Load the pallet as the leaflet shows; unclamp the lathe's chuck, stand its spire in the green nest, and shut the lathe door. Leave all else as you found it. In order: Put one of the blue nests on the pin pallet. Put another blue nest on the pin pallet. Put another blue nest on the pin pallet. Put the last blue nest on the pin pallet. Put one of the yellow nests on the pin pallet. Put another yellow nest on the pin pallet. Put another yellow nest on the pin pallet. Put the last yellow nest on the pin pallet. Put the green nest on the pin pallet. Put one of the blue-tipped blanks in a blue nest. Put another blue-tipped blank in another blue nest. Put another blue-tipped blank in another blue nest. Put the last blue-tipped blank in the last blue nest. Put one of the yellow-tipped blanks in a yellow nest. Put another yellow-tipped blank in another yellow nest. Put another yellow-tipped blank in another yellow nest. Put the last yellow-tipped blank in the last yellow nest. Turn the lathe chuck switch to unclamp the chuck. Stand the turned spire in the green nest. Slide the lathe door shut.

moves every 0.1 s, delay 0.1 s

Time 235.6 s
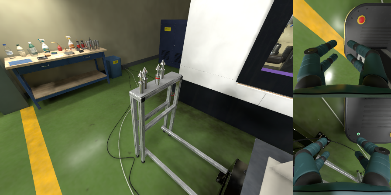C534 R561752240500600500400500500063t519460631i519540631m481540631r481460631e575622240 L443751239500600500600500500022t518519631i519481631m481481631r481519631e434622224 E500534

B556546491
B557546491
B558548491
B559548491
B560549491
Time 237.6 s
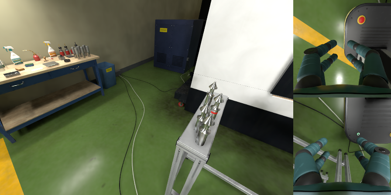C534 R561752239500600500400500500063t519460631i519540631m481540631r481460631e575622240 L443751239500600500600500500022t518519631i519481631m481481631r481519631e435622223 E500534

B550541492
B547539492
B545537493
B543535493
B540533494
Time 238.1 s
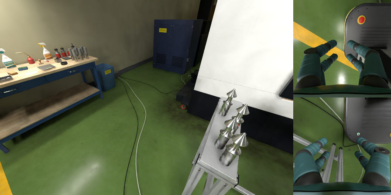C534 R561752239500600500400500500063t519460631i519540631m481540631r481460631e575622240 L443751239500600500600500500022t518519631i519481631m481481631r481519631e434622224 E500534

B538531494
B535529494
B532527495
B529524496
B527522496
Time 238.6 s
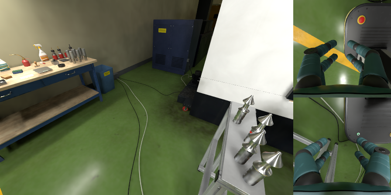C534 R561752239500600500400500500063t519460631i519540631m481540631r481460631e573622242 L443751238500600500600500500022t518519631i519481631m481481631r481519631e433622226 E500534

B524519496
B520517497
B517514497
B514511498
B510508498
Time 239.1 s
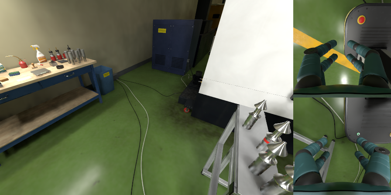C534 R561752239500600500400500500063t519460631i519540631m481540631r481460631e574622242 L443751239500600500600500500022t518519631i519481631m481481631r481519631e433622225 E500534

B507506499
hold
B503502499
B506504496
B513507491
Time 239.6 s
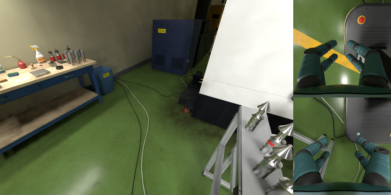C534 R561752239500600500400500500063t519460631i519540631m481540631r481460631e573622242 L443751239500600500600500500022t518519631i519481631m481481631r481519631e432622226 E500534

B520511485
B527515480
B533519476
B540522472
B545524468
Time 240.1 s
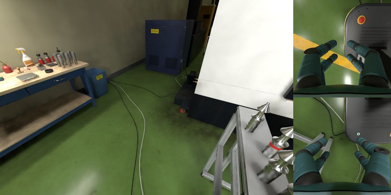C534 R560752240500600500400500499063t519460631i519540631m481540631r481460631e572622243 L443751239500600500600500500022t518519631i519481631m481481631r481519631e432622227 E500534

B550527464
B555529460
B559531458
B562532456
B564534454
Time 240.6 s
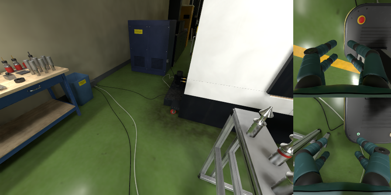C534 R561752240500600500400500500063t519460631i519540631m481540631r481460631e574622241 L443751239500600500600500500022t518519631i519481631m481481631r481519631e434622223 E500534

B566534453
B567535453
B567535453
B565534453
B563533454
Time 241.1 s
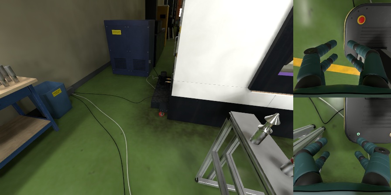C534 R561752239500600500400500500063t519460631i519540631m481540631r481460631e575622240 L443751239500600500600500500022t518519631i519481631m481481631r481519631e434622222 E500534

B561532456
B558531459
B555529462
B550527465
B544524468
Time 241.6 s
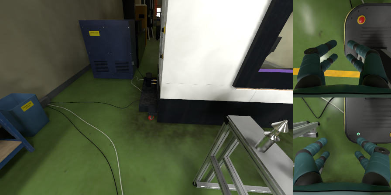C534 R561752239500600500400500500063t519460631i519540631m481540631r481460631e573622242 L444751239500600500600500500022t518519631i519481631m481481631r481519631e433622226 E500534

B538521472
B532517477
B526514481
B519510486
B512507491
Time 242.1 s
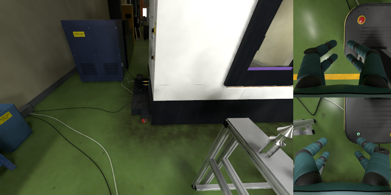C534 R561752239500600500400500500063t519460631i519540631m481540631r481460631e573622242 L444751238500600500600500500022t518519631i519481631m481481631r481519631e433622226 E500534

B505503496
B503502498
B505502498
B509503496
B514505493
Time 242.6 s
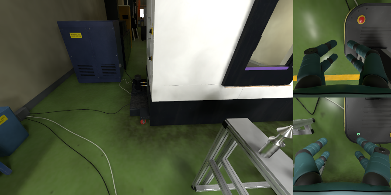C533 R560752240500600500400500500063t519460631i519540631m481540631r481460631e572622243 L443751239500600500600500500022t518519631i519481631m481481631r481519631e432622227 E500534

B518507491
B522508489
B526509487
B529511485
B533513483
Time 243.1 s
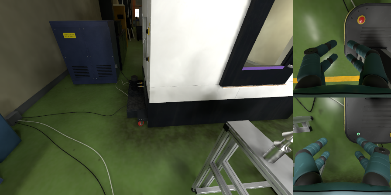C534 R561752240500600500400500500063t519460631i519540631m481540631r481460631e573622242 L443751239500600500600500500022t518519631i519481631m481481631r481519631e433622225 E500534

B537514481
B541515479
B544516477
B547517475
B550518474
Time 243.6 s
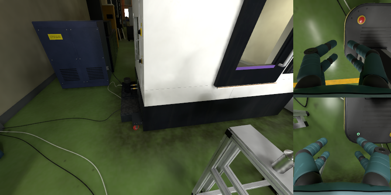C534 R561752240500600500400500500063t519460631i519540631m481540631r481460631e574622241 L443751239500600500600500500022t518519631i519481631m481481631r481519631e433622224 E500534

B553519473
B556520471
B559521470
B562522469
B564523467
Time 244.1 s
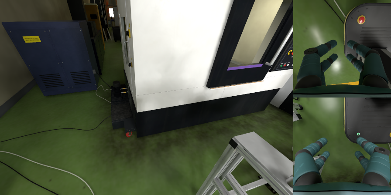C534 R561752240500600500400500500063t519460631i519540631m481540631r481460631e574622241 L443751239500600500600500500022t518519631i519481631m481481631r481519631e433622223 E500534

B566523466
B567524465
B569524465
B571525464
B573525463
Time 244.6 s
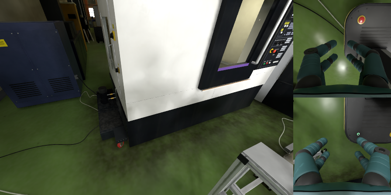C534 R561752240500600500400500500063t519460631i519540631m481540631r481460631e573622243 L443751239500600500600500500022t518519631i519481631m481481631r481519631e432622227 E500534

B573526462
B574526462
B575526462
B575526461
B575526461
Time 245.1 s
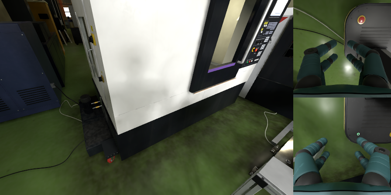C534 R561752240500600500400500500063t519460631i519540631m481540631r481460631e574622240 L443751239500600500600500500022t518519631i519481631m481481631r481519631e434622222 E500534

B575526461
B575526462
B574526462
B574526463
B573525463
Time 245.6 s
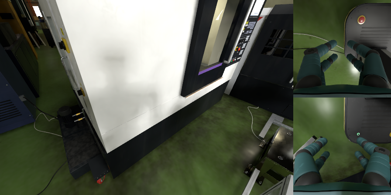C534 R561752239500600500400500500063t519460631i519540631m481540631r481460631e573622243 L443751239500600500600500500022t518519631i519481631m481481631r481519631e433622226 E500534

B571525463
B569524464
B568524465
B567523466
B564523467
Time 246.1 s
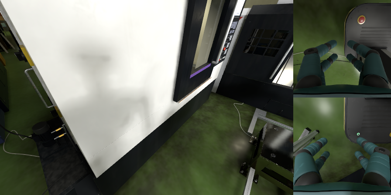C534 R561752239500600500400500500063t519460631i519540631m481540631r481460631e574622240 L443751239500600500600500500022t518519631i519481631m481481631r481519631e434622222 E500534

B562522468
B559521470
B557520471
B554520472
B551519474
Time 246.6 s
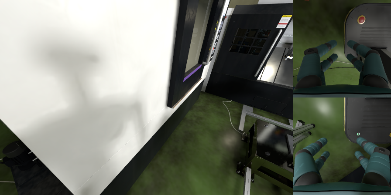C534 R561752239500600500400500500063t519460631i519540631m481540631r481460631e574622240 L443751239500600500600500500022t518519631i519481631m481481631r481519631e434622223 E500534

B548517476
B545516477
B541515478
B537514480
B534512483
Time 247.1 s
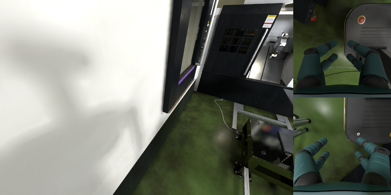C534 R561752239500600500400500500063t519460631i519540631m481540631r481460631e573622242 L443751238500600500600500500022t518519631i519481631m481481631r481519631e432622226 E500534

B530511485
B526510486
B523509488
B519507490
B515506493
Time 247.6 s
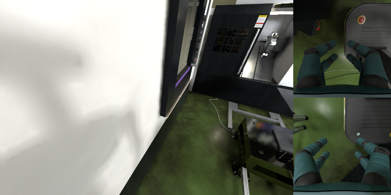C534 R561752239500600500400500500063t519460631i519540631m481540631r481460631e573622241 L443751239500600500600500500022t518519631i519481631m481481631r481519631e433622225 E500534

B510504495
B506502497
hold
hold
hold
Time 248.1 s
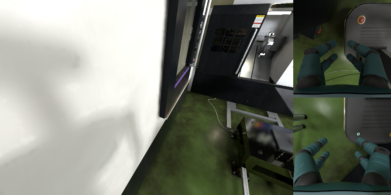C534 R561752239500600500400500500063t519460631i519540631m481540631r481460631e573622242 L443751239500600500600500500022t518519631i519481631m481481631r481519631e432622226 E500534

hold
hold
R500501500e500501500 L500501500
R500505500e500505500 L500505500e500505500
R500511500e500511500 L500511500e500511500
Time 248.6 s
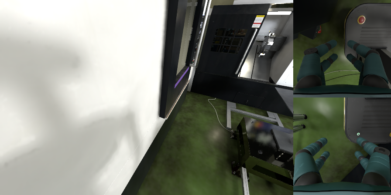C534 R561752239500600500400500500063t519460631i519540631m481540631r481460631e573622242 L443751239500600500600500500022t518519631i519481631m481481631r481519631e432622226 E500534

R500518500e500518500 L500518500e500518500
R500524500e498524499 L500524500e502524501
R500530500e488529495 L500530500e507528507
R500533500e482530493 L500533500e511530511
R500533500e481531493 L500533500e511530510
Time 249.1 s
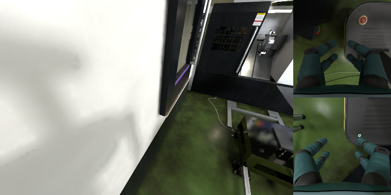C534 R561753240500600500400500499063t519460631i519540631m481540631r481460631e571621242 L443752239500600500600500500022t518519631i519481631m481481631r481519631e433621227 E500534

R500531499e490530496 L500531500e506529505
R500529500e497529499 L500529500e501529501
R500529500e499529500 L500528500e500528500
R500529500e497529499 L500529500e501529501
R500528500e503528501 L500528500e498528498
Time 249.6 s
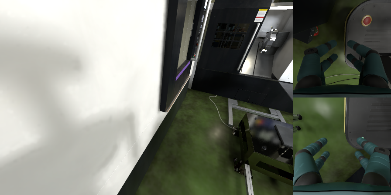C534 R561754239500600500400500499063t519460631i519540631m481540631r481460631e567622240 L443753239500600500600500500022t518519631i519481631m481481631r481519631e436621230 E500534

R499528500e503528501 L500528500e499528499
R500528500e500528500 L500528499e500528500
R500527500e501528501 L500527499e499528499
R500528500e499528499 L500528500e501528501
R500528500e501528500 L500528500e499528499
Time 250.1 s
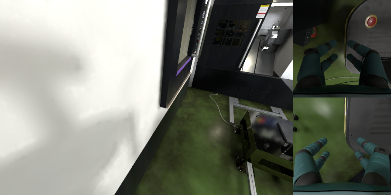C534 R561754239500600500400500500063t519460631i519540631m481540631r481460631e567622240 L443753239500600500600500500022t518519631i519481631m481481631r481519631e436621230 E500534

R500529500e497529499 L500529500e502529502
R500528500e501528501 L500528500e499528499
R500528500e502528501 L500528500e499528499
R500528500e503528501 L500528500e498528498
R500528500e503528501 L500528500e498528498
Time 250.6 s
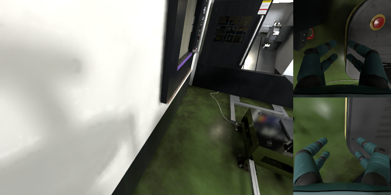C534 R561754239500600500400500499063t519460631i519540631m481540631r481460631e567621240 L443753239500600500600500500022t518519631i519481631m481481631r481519631e436621230 E500534

R500527500e506528502 L500527500e496528497
R500524500e515526506 L500524500e491526491
R500519500e519522508 L500519500e488522489
R501512500e515515506 L500512500e490515491
Re508507503
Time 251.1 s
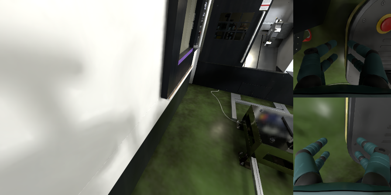C534 R561753239500600500400500500063t519460631i519540631m481540631r481460631e571622242 L443752239500600500600500500022t518519631i519481631m481481631r481519631e434622227 E500534

hold
hold
hold
hold
B501500500
B503498500
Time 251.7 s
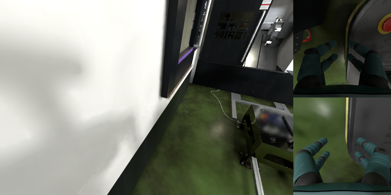C534 R561752239500600500400500500063t519460631i519540631m481540631r481460631e573622243 L443751239500600500600500500022t518519631i519481631m481481631r481519631e432622226 E500534

B507495499
B511492499
R500501500 B516490498
B520488498
B524485497
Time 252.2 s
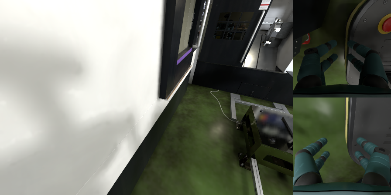C534 R561752240500600500400500500063t519460631i519540631m481540631r481460631e572622242 L443751239500600500600500500022t518519631i519481631m481481631r481519631e432622226 E500534

B527482497
B531480496
B535478496
B538475496
B541473496
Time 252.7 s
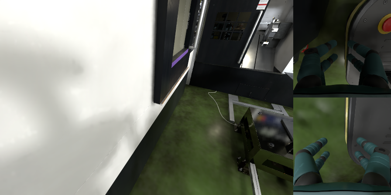C534 R561752240500600500400500500063t519460631i519540631m481540631r481460631e573622243 L443751239500600500600500500022t518519631i519481631m481481631r481519631e432622227 E500534

B545471495
B548469494
B551467494
B553466494
B555464494
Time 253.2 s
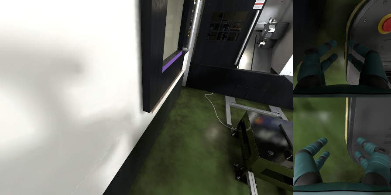C534 R561752239500600500400500500063t519460631i519540631m481540631r481460631e573622243 L443751239500600500600500500022t518519631i519481631m481481631r481519631e432622226 E500534

B557462494
B560461493
B562460493
B563459493
B563459493
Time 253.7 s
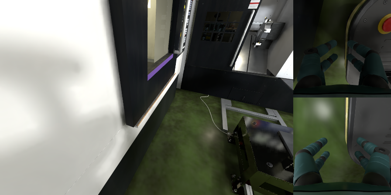C534 R561752239500600500400500500063t519460631i519540631m481540631r481460631e571622239 L443751239500600500600500500022t518519631i519481631m481481631r481519631e430622223 E500534

B564458493
B565457493
B566457493
B567457492
B567457492
